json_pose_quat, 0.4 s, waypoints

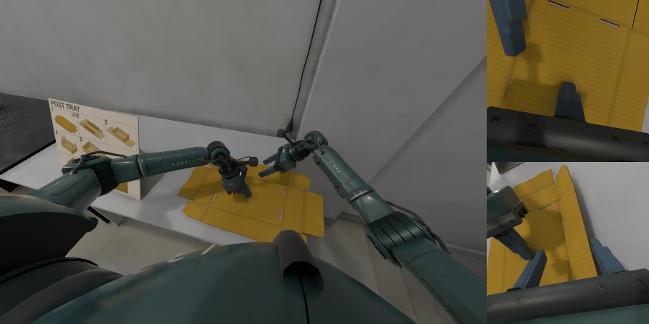R 539 45 60, -7 71 -70, 98 -6 -16, 72. L 433 85 18, 0 -47 -88, -100 -1 1, 0. Base. Camera 105 20 536, 67 17 -72, 25 -97 0
{"right": {"position": [0.539, 0.045, 0.060], "rotation": [0.318, -0.691, -0.608, -0.226], "gripper": 0.072}, "left": {"position": [0.433, 0.085, 0.018], "rotation": [0.172, 0.691, -0.682, 0.169], "gripper": 0.000}, "base": [0.000, 0.000, 0.000]}

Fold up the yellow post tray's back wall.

{"right": {"position": [0.486, 0.052, 0.070], "rotation": [0.368, -0.702, -0.586, -0.167], "gripper": 0.070}, "left": {"position": [0.435, 0.087, 0.000], "rotation": [0.162, 0.695, -0.681, 0.164]}}
